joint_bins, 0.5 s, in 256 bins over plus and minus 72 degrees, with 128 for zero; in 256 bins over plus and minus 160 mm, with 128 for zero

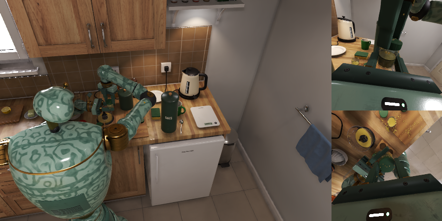R joints 89 40 -68 99 143 -140 -31, 468 -204 272, 1 1 -100, -60 -80 -1, 43. L joints 57 -3 -60 61 -65 57 81, 462 -216 226, -17 -98 1, -98 17 1, 40. Torso joints 423. Base. Camera -711 -297 1215, 73 -16 -67, -20 -98 2

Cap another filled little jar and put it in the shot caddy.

128 128 128 128 128 128 128 77 128 128 128 128 128 128 128 70 128 128 128 128
